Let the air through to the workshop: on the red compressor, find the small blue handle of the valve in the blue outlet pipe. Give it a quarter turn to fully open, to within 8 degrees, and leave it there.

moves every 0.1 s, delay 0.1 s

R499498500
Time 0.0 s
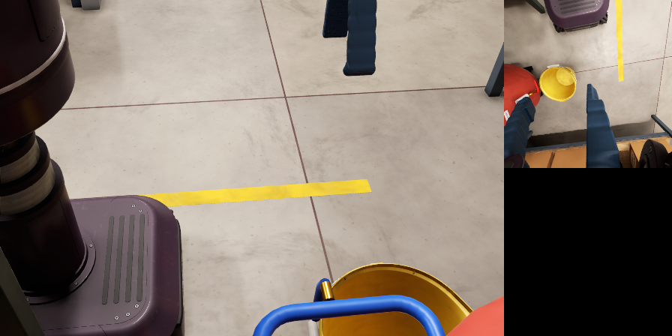C545 R536607428500600500489500599116e514475419

R498500497500501499500
R497502491499503498494
R496505481498507496500
R496507471496511494490
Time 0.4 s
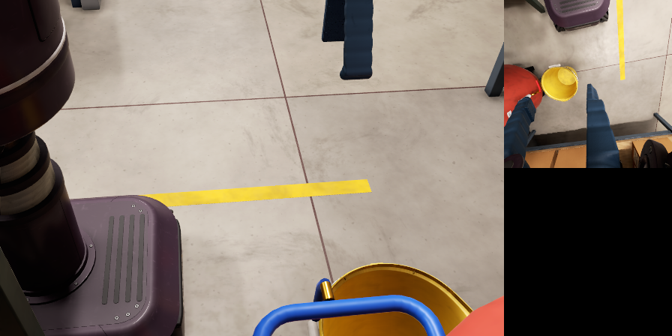C545 R535608425502600498493502600111e513475418

R495509466496513493500
R494509466496514493500
R495508468496514493496
R494509470496513493500
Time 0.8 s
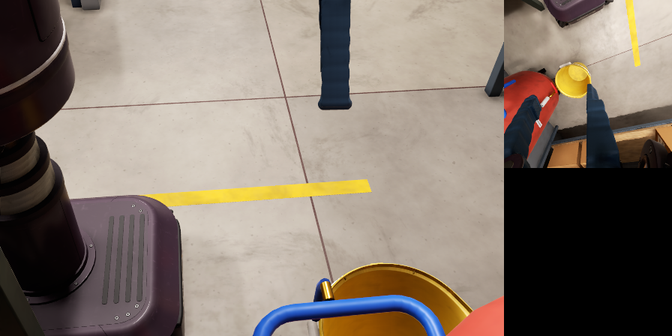C545 R533612410511599490513508599103e513477420

R495509470495513492496
R496508470495514492500
R495508469494515492496
R496508471494515491500
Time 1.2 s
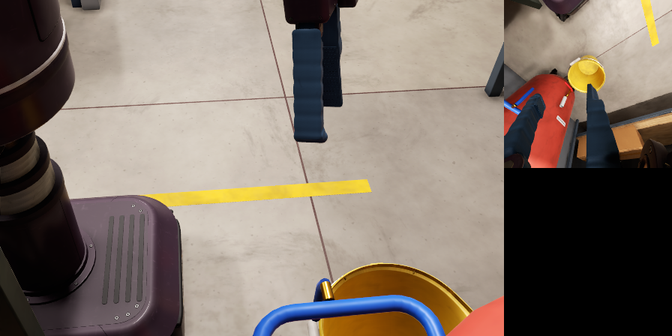C545 R531617396519596481535512593095e509484425

R496507471494515491495
R497507472494515491500
R497507474494514492496
R496505481494511493500
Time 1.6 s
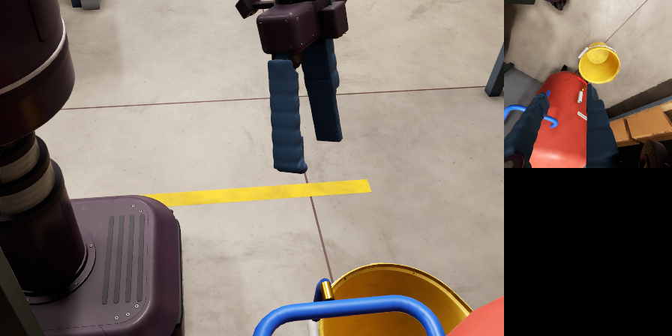C545 R530621383525592469557513582086e504495431

R497503488496508495500
R499502491497506495500
R500502490497506496500
R499502490497506496496
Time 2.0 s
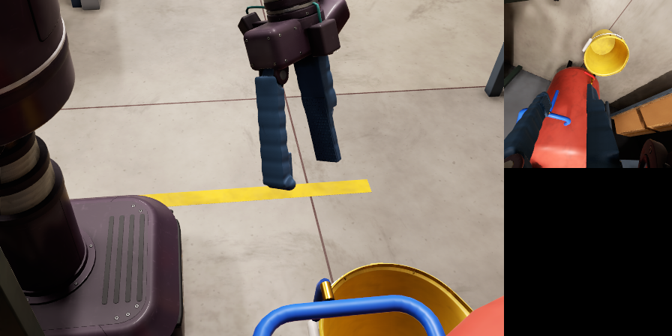C545 R529623376527588460567512573085e498502435

R499502489497507496500
R498501488497507496500
R499502489498507496500
R498503486497508496496
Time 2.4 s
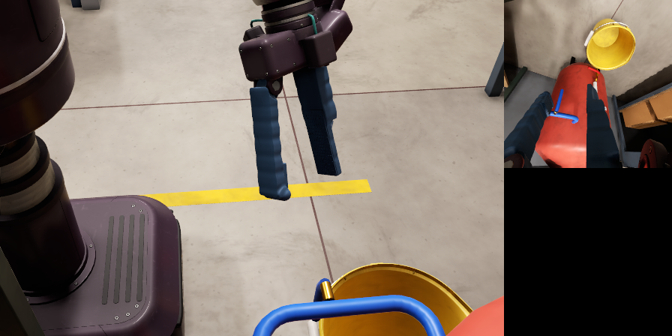C545 R529625372527585455575511566081e498506434

R495505481496511494500
R495507476494514492494
R497508473494515492500
R496510472494515492495
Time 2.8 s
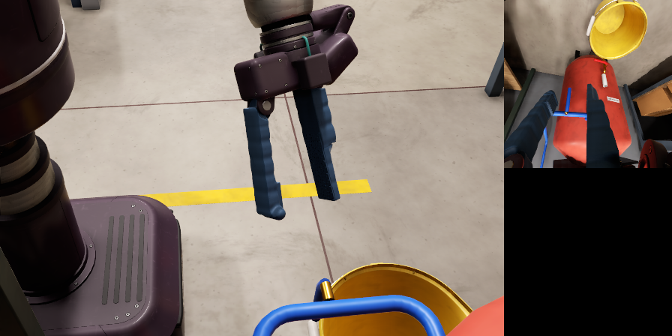C545 R528629362525579444587507548071e509511424

R497511471494514491500
R496514469495512492500
R499515469497507495500
R501516472
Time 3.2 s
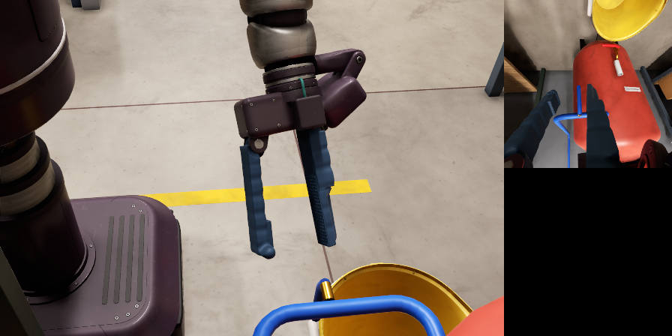C545 R527636349521573435595501532066e513522412

R502516476
R504514482
R504510489
R502506494
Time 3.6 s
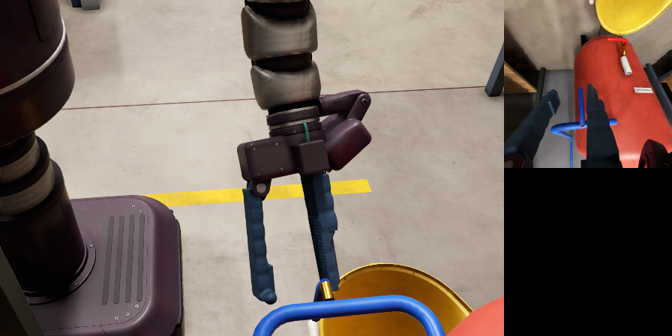C545 R528642340521572434595501531066e514527402

hold
hold
hold
hold
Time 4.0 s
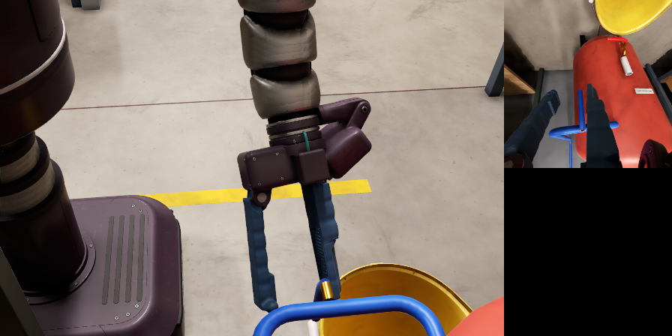C545 R528643339522572435595500532066e513529399

hold
R500497501
hold
hold
hold
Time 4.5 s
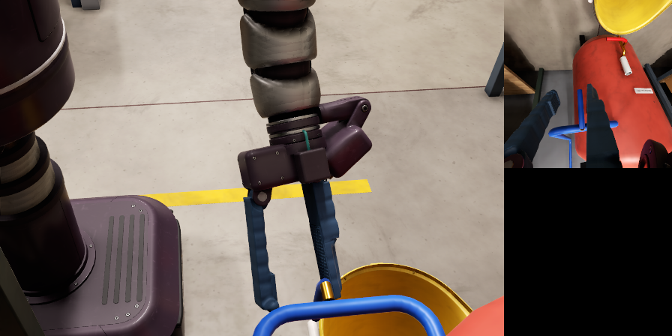C545 R529643339522572435595500532066e513528399

R498501492500500500470
R496502484500500500460
R495501483500500499460
R495498487500499499460
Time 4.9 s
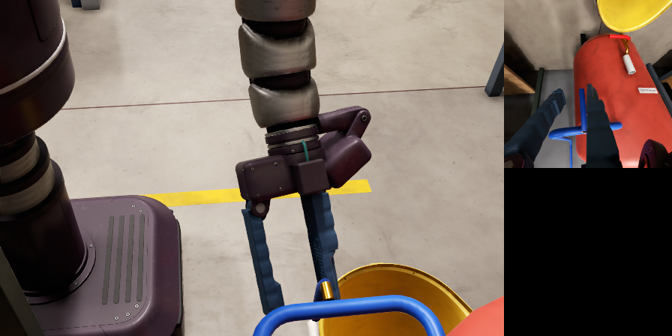C545 R527644334522572435595500532033e512529394

R496497492500499500476
R498497497
R498497497498500501500
R496497497495500503496
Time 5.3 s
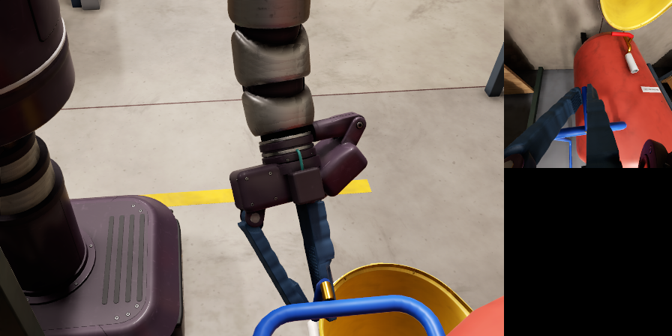C545 R526644333523573435594501533013e511529392

R493496496492499507500
R490496496490497511500
R488495496489496513500
R488494496488496513500
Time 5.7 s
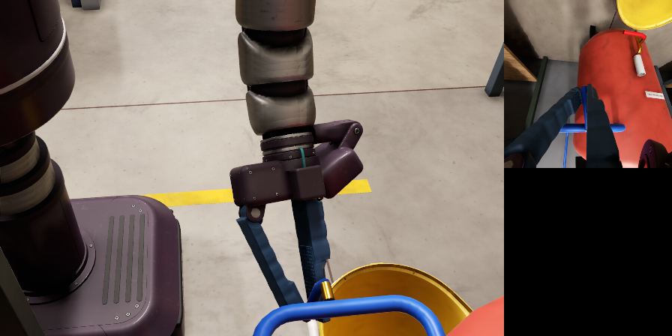C545 R523644332515566427591519536013e514534397

R487493496488495513500
R487493497489494513500
R488492497491494513500
R488492497491494513500
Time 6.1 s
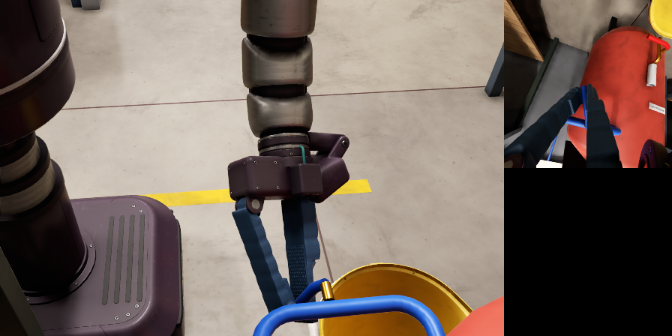C545 R520643331510557419583540539013e514540403

R488491498491493513500
R488491498492493513500
R488490498492493514500
R489490498493493514500
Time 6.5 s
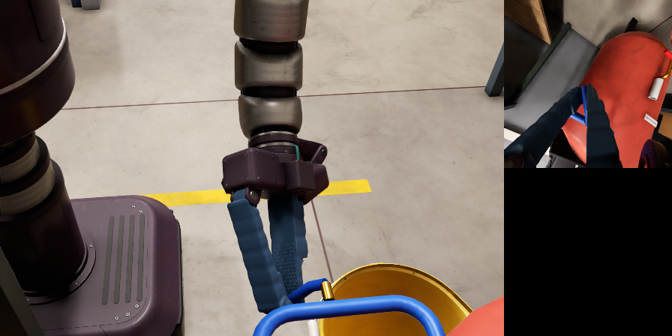C545 R516640330509549413568561541013e513544407

R490489499494493513500
R490489499495492514500
R491488499495492514500
R491488499495492514500
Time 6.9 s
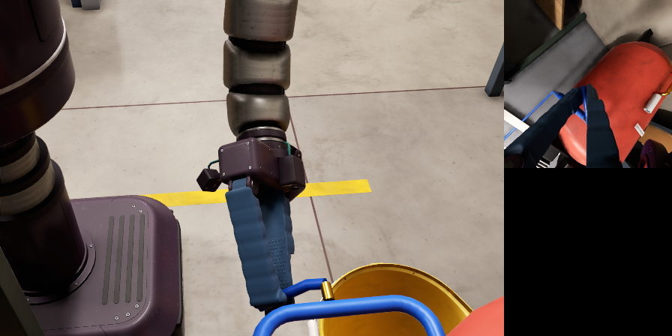C545 R512637330510543410544579543013e512546411

R492488498496493515500
R493488498497493515500
R494487498497493515500
R494487499498492515500
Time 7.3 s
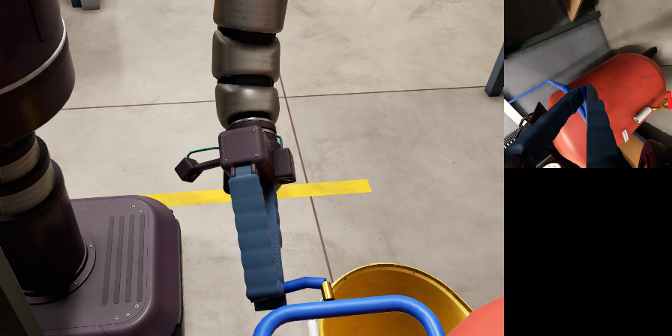C545 R510633329511542410522587544013e511544412

R495488499499493515500
R496489498499494514500
R497491498499496510500
R498493498499497507500
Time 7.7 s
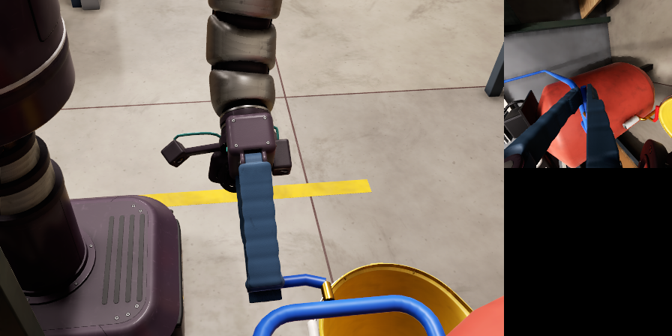C545 R509629329511544411498590544013e512539411

hold
hold
R498497500499499501517
R498497502499499501534
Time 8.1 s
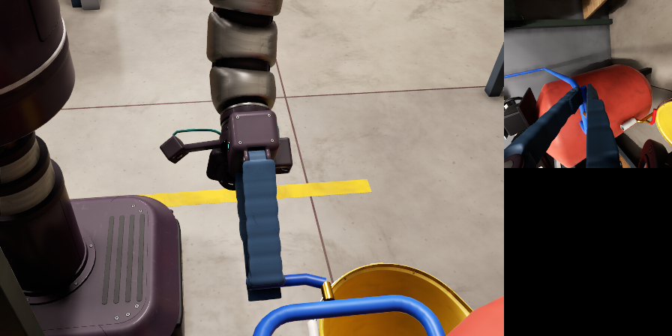C545 R509628329511545411495590544013e512538411

R497494508
R497490515500500501536
R496484526
R499498500500500500500
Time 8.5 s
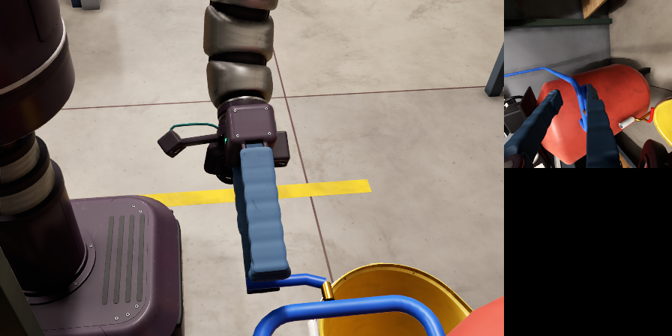C545 R508628331511545411495589544064e512537414

hold
hold
R499498500499500500489
hold
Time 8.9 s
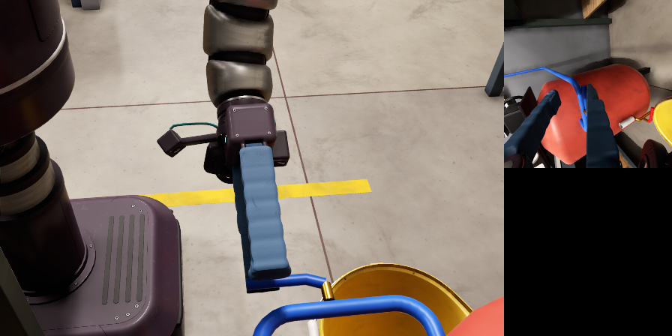C545 R508628331512545411495589545064e512537413

hold
R499501503500500501513
R498503506500500501518
R498500510500500500500
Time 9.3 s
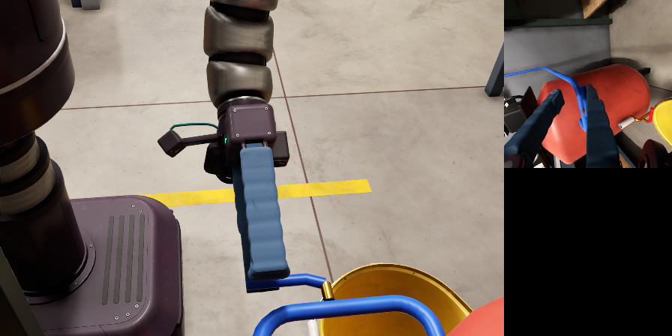C545 R508628332511545411494589544063e512538414

R498495514500500499510
R497490522
R496486528500500500508
R496483531
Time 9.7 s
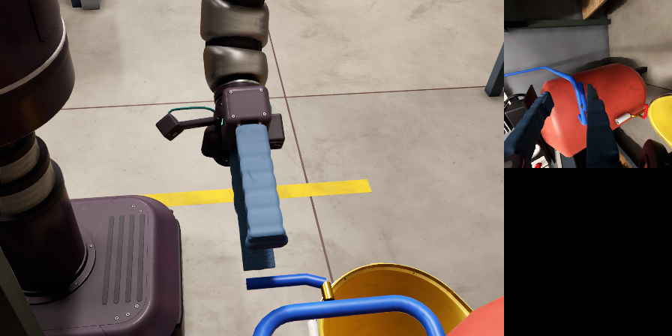C545 R507625342513545411495589544087e510535426

R497483530500501501503
R498486523
R499489514
R499494506
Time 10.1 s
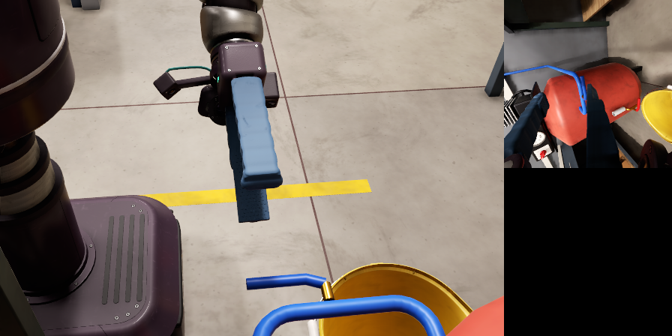C545 R506620351512545412494589545090e509531436

hold
R499499500
hold
hold
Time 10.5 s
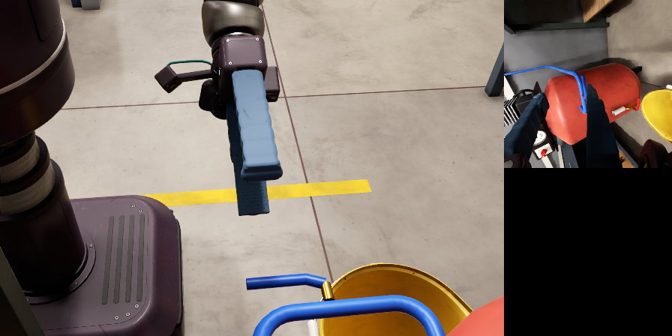C545 R506619352511545411494589544090e509530438

hold
hold
hold
hold
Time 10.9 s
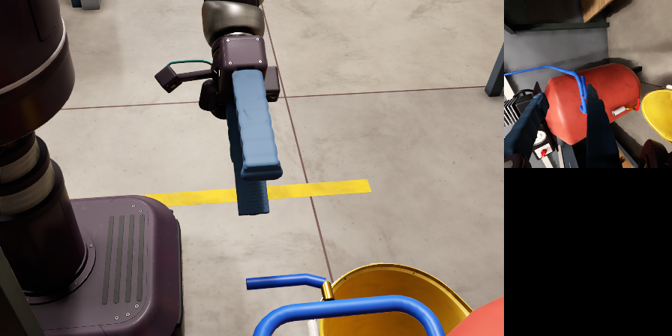C545 R506619352511545411494589544090e509530438

hold
hold
hold
hold
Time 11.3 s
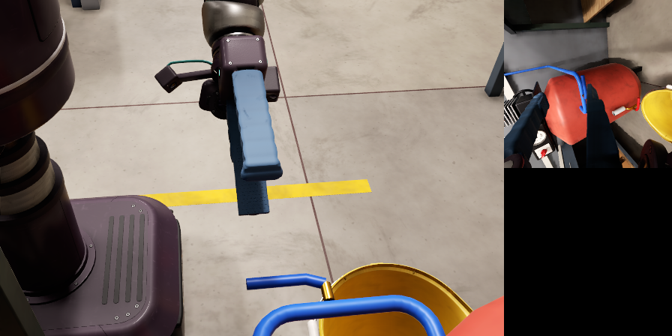C545 R506619352511545411494589544090e509530438

done
